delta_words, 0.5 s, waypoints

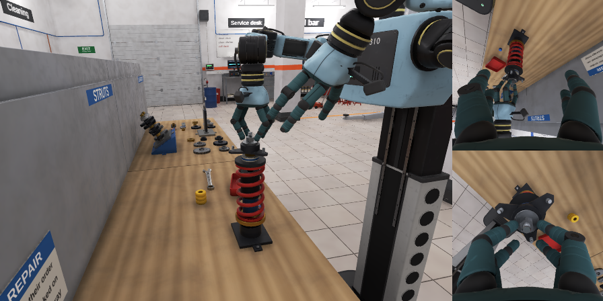R 67 185 698, 0 100 0, -87 0 49, 27, tips 19 -22 131, 19 22 131, -19 22 131, -19 -22 131. L 141 93 496, -36 85 39, -73 0 -68, 112, tips 19 66 131, 19 -66 131, -19 -66 131, -19 66 131. Base. Camera 1264, -1 31 95, 100 3 0

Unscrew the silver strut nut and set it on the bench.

R right 10 near 12 cw 49 close 8t500504500i500495500m500496500r500504500 L left 1 B500500500
